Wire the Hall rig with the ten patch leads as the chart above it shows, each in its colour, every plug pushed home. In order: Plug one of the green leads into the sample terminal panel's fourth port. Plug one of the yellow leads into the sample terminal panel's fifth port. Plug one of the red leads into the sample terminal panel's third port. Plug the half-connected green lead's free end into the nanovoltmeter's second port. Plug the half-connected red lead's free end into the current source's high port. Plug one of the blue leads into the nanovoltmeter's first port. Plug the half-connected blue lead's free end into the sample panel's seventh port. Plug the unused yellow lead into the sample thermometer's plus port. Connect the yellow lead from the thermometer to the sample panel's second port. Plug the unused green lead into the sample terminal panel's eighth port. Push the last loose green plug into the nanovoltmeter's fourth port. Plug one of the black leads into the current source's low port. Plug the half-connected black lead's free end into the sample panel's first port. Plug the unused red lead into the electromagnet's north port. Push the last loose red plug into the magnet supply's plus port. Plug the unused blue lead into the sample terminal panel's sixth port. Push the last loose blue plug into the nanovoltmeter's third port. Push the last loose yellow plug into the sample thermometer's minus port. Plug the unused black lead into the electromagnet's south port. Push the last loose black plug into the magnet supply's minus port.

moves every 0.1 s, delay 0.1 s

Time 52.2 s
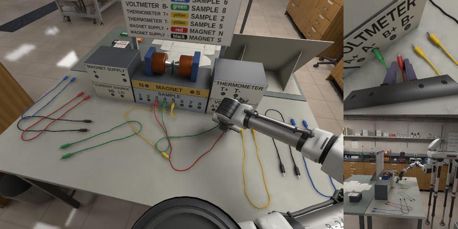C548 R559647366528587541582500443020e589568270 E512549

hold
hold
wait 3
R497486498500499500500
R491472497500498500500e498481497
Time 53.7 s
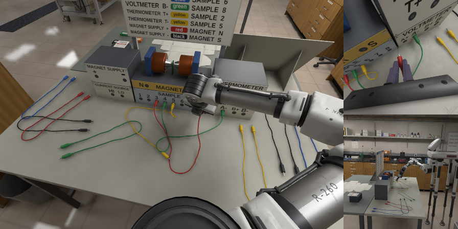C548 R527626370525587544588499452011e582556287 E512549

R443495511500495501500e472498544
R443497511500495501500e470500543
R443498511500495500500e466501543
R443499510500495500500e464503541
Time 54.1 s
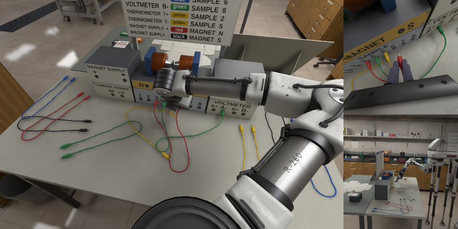C548 R504624374522586545590500457011e571555304 E512549

R443499511500495500500e463503538
R443500511501496500500e461504536
R443501511501496500500e457504534
R443501510501495500500e457503530
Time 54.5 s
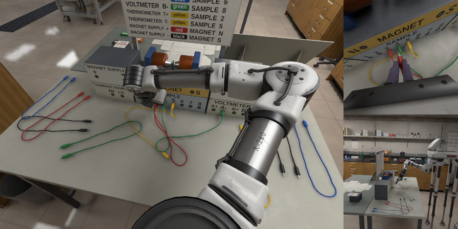C548 R481624379519586547593499463011e556556320 E512549

R443502510500495500500e457505527
R444503510500495501500e453507525
R444505511500495501500e453508522
R444507511501495500500e452508519
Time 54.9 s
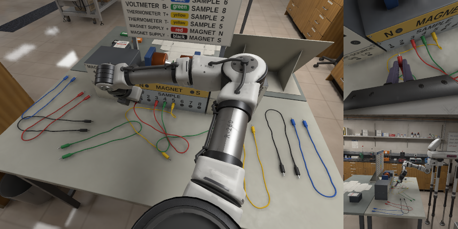C548 R458625383516586548595500469011e537559332 E512549

R444510510501496500500e449511517
R445514510501496500500e450514514
R447518510500496501500e451516511
R450521511500496500500e453518508
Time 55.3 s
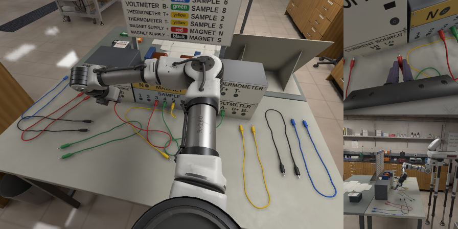C548 R436630387513586549597499475011e517563339 E512549

R461522515501496500500e461518505
R473521519e473516502
R489517520e485512501
R497510517500499501500
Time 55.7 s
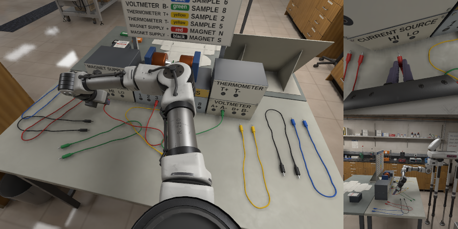C548 R421638393512586550598499478011e501569341 E512549

R501505510
hold
hold
hold
hold
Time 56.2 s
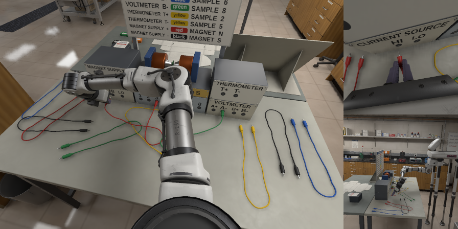C548 R421640397511586550598500479011e499572341 E512549

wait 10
R503499502
R505499505501500500500
R505499508
R503500509
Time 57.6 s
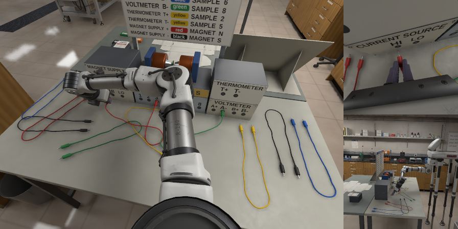C548 R422640398511586550598500479011e500572341 E512549

R502500509
R501500508
R501500509
R502500510
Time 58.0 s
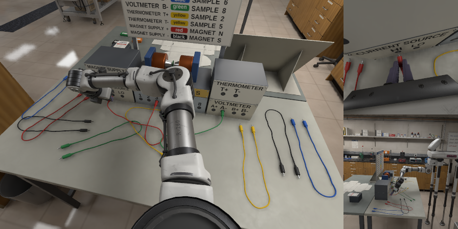C548 R423640401511586550598500479011e500573341 E512549

R503501513
R503501514
R503500514
R503501511
